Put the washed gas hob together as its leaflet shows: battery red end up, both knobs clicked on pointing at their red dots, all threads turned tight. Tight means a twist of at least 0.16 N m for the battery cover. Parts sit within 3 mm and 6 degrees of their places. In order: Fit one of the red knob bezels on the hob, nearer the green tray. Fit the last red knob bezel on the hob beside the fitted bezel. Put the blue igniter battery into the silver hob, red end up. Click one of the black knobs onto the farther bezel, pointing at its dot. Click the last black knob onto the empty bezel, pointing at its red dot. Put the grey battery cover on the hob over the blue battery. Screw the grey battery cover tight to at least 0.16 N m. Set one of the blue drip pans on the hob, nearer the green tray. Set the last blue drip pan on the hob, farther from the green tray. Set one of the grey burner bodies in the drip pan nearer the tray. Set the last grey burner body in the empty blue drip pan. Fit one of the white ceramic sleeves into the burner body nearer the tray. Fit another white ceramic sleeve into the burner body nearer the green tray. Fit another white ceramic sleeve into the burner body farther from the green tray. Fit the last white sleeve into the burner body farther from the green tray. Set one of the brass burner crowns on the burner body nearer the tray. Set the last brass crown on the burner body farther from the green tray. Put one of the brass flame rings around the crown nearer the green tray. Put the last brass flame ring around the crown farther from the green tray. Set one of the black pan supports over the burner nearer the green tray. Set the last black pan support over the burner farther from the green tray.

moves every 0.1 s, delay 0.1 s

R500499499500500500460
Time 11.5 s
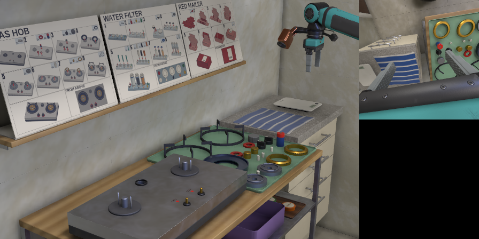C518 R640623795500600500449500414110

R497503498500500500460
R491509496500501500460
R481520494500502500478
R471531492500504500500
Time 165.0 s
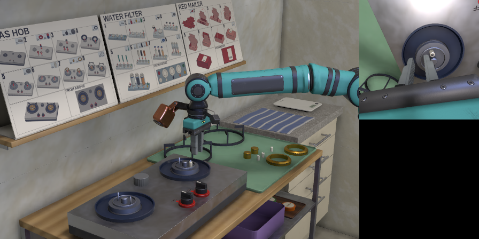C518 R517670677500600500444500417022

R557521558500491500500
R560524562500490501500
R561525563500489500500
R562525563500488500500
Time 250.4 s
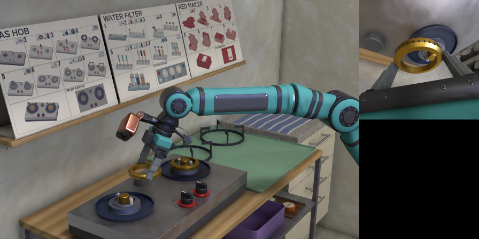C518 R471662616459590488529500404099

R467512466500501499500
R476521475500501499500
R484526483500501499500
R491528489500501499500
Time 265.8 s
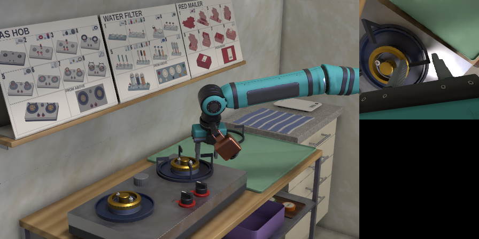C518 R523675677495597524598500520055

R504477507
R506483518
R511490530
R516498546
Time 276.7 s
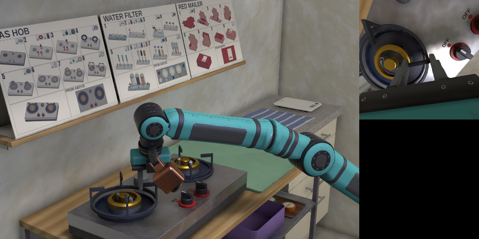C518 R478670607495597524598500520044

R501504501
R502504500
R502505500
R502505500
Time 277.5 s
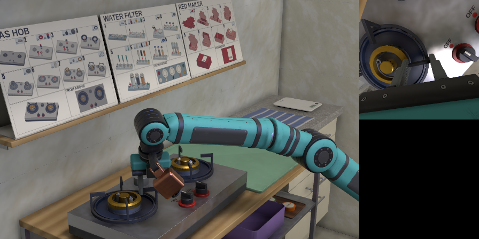C518 R478675608495597524598500520044

hold
hold
hold
hold
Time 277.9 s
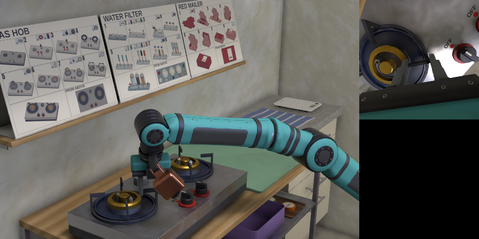C518 R478675608495597524598500520044

R501498501
R502498502
hold
hold
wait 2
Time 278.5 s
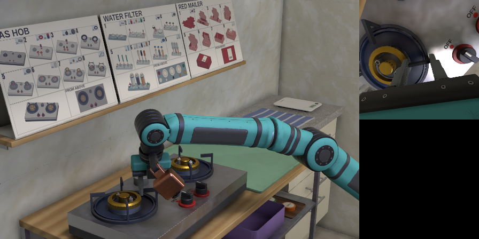C518 R478675608495597524598500520044

R502497500
hold
hold
hold
hold
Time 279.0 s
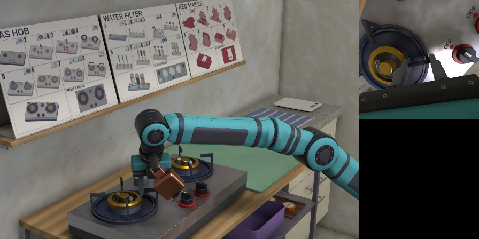C518 R478675608495597524598500520044

hold
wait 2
R502497500500500501510
R501498500500500500500
hold
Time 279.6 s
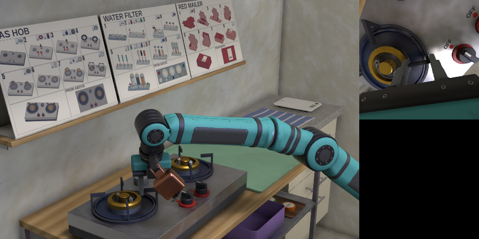C518 R478675608495597524598500520053

hold
R501500501
hold
hold
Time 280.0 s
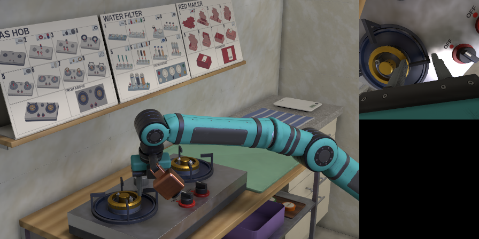C518 R478675608495597524598500520054

hold
R502497500
R501490500
R501480500
R504469498
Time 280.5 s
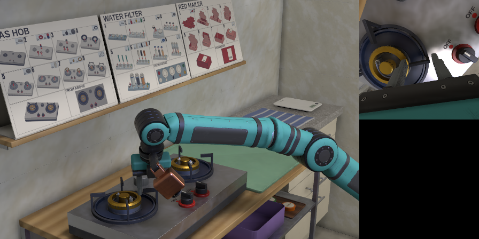C518 R478674608495597524598500520054

R511460494
R524454485
R536453476
R545456470
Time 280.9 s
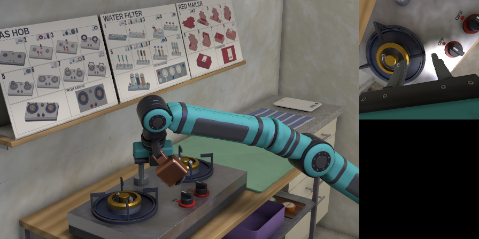C518 R481663605495597524598500520054

R547461469
R541467473
R531474480
R515484491
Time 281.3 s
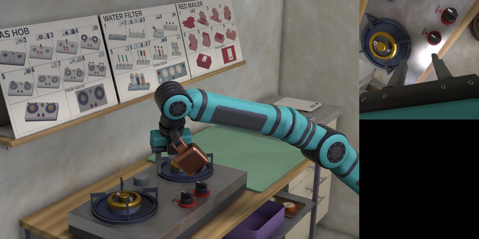C518 R494651596495597524598500520054

R501494501
R494506506
R493514507
R497512504
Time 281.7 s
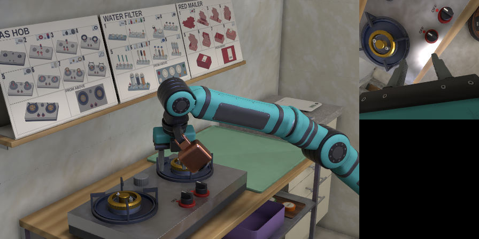C518 R495650596495597524598500520054

hold
hold
hold
hold
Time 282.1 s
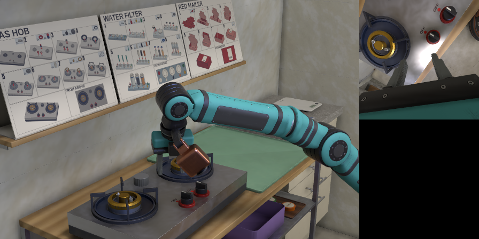C518 R494653596495597524598500520054

hold
hold
hold
R502498501
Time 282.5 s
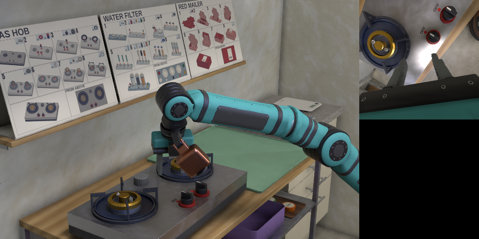C518 R494653596495597524598500520054

hold
hold
hold
hold
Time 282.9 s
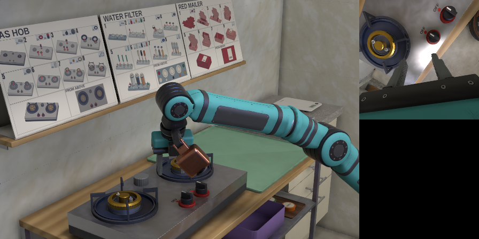C518 R494653596495597524598500520054

done
